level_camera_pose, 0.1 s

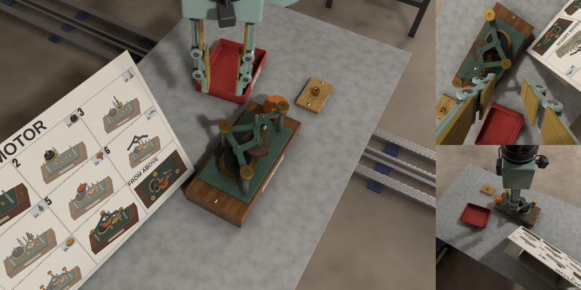R 10 602 578, 0 100 1, -99 0 11, 49. Camera 834, 0 81 58, 100 0 0
R502650394500600501401500511049

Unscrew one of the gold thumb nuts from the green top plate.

R503657391500600501404500526042
